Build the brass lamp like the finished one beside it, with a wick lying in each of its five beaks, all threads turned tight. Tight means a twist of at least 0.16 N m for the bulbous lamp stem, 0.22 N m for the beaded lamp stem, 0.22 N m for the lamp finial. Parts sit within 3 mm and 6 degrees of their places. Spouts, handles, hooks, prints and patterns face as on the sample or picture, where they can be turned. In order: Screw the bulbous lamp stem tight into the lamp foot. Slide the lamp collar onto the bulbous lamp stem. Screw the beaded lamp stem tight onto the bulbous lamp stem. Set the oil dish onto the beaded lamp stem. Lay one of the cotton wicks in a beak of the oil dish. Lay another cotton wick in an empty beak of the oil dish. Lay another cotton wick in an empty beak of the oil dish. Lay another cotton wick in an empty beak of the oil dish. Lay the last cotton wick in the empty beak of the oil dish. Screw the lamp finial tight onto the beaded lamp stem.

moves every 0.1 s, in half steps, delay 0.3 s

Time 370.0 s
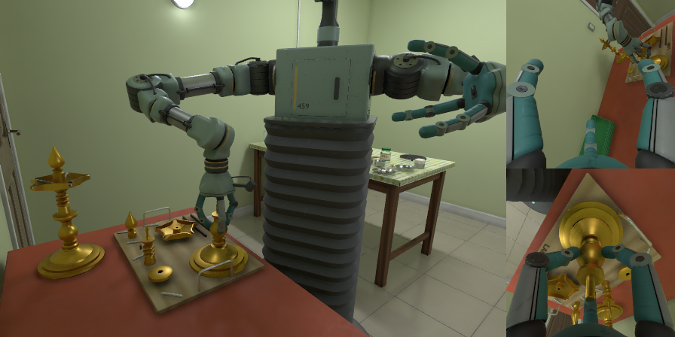C514 R478584426500600501433501426038t500473645i524513645m477513645e424500464 L568501374402510517520543588142t500582647i571459647m429459647e680494410

R500496500500528500500
R500496500500556500500
R500496502498588500500
R500496502500608500500
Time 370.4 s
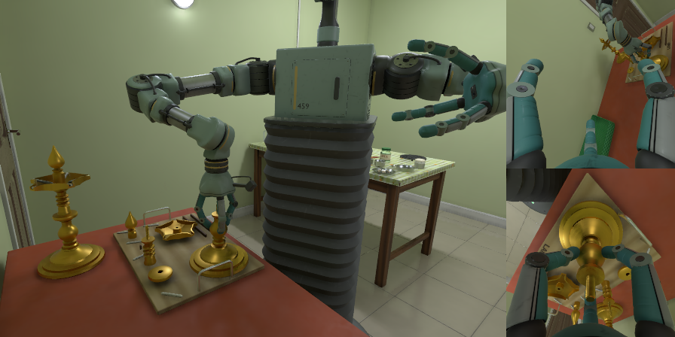C514 R478584426500600501432501427038t500473645i524513645m477513645e424501464 L568501375402510517520543588142t500582647i571459647m429459647e680494410

R500496502500618500500
R500496502500622500500
R502496502500622502500
R502496502500622500500
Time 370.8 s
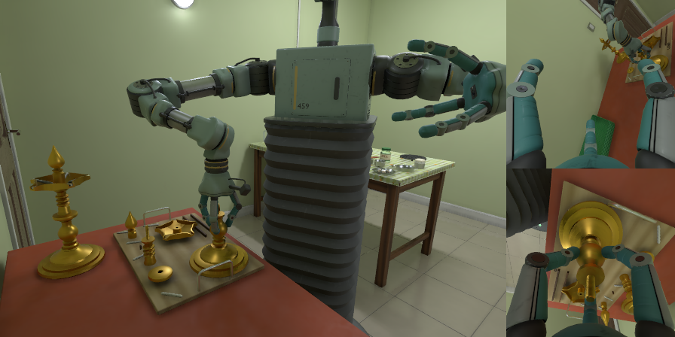C514 R478584426501600500404501474038t500473645i524513645m477513645e424506467 L568501375402510517520543588142t500582647i571459647m429459647e680494410

R502496502500620500500
R500496502500620500500
R502496502500620500500
R502496502500620500500
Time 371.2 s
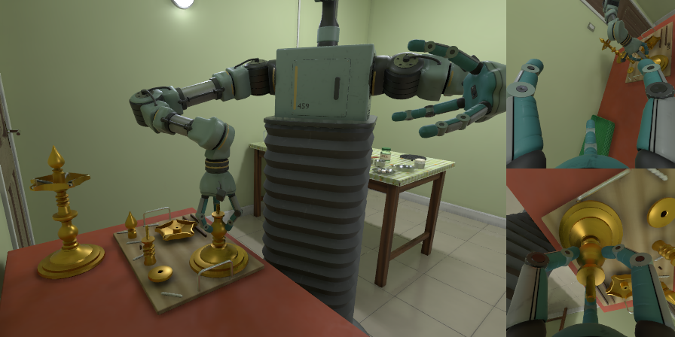C514 R478584426500600500412500548038t500473645i524513645m477513645e424513470 L568501375402510517520543588142t500582647i571459647m429459647e680494410

R502496502500620500500
R502496502500620500500
R502496502500622500500i464482476
R502496502500622500500e511530507
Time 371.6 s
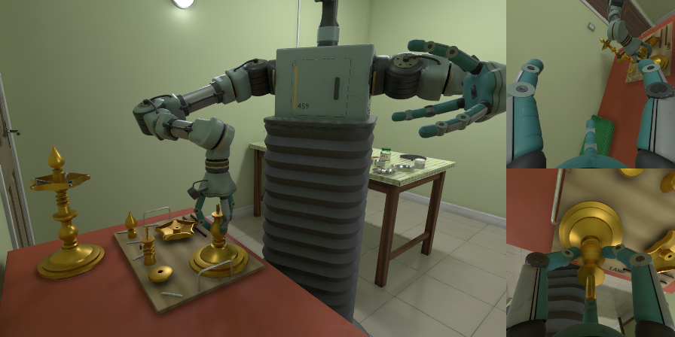C514 R479584426500600499470501595038t500473645i524513645m477513645e426520473 L568501375402510517520543588142t500582647i571459647m429459647e680494410

R502498502500620500500e506514501
R502498502500620500500e503500494
R502496502500620500500e501496494
R502496502500620500500e503500494
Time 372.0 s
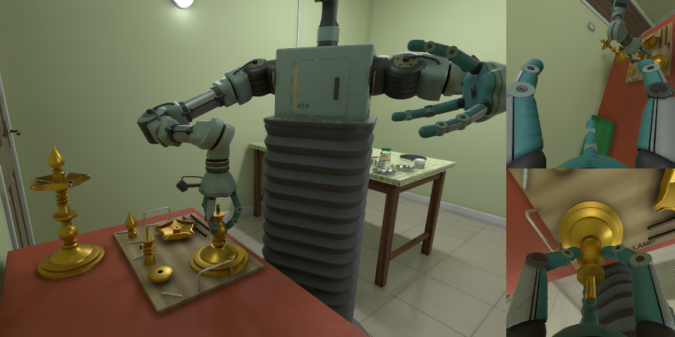C514 R479584426500600500553501585038t500473645i524513645m477513645e427525475 L568501375402510517520543588142t500582647i571459647m429459647e680494410

R502498502500620500500e504504496
R502498500500620500500e502502496
R502498500500622500500e502500496
R502498500500618500500e502506500
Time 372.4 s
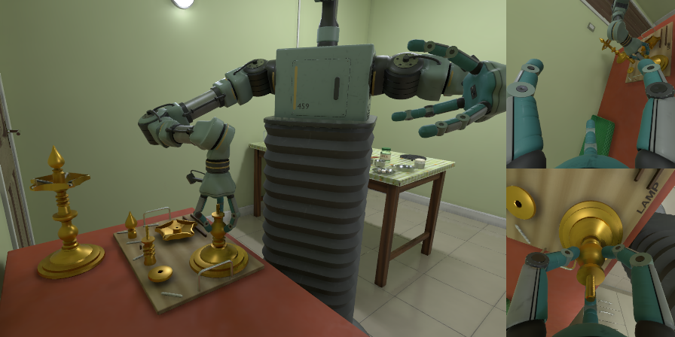C514 R478584426499600500594501534038t500473645i524513645m477513645e428525474 L568501375402510517520543588142t500582647i571459647m429459647e680494410

R502498500500606500500
R502498500500586500500
R502498500500554500500
hold
